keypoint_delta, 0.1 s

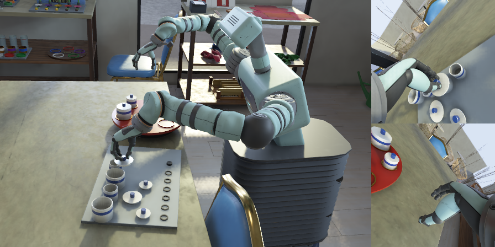R -140 615 1634, 0 100 0, -97 0 -24, 57, tips 13 4 105, 17 74 105, 3 74 105. L -142 658 984, 1 100 1, 98 -1 19, 6, tips 13 -30 105, 18 -48 106, 4 -49 105. Base. Camera 765, 3 48 88, 100 -7 0

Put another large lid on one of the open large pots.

R500500500504500501496500499t500499500i500500500m500500500 L480505484492500498505499499t501487496i499509497m500504498 B500500500
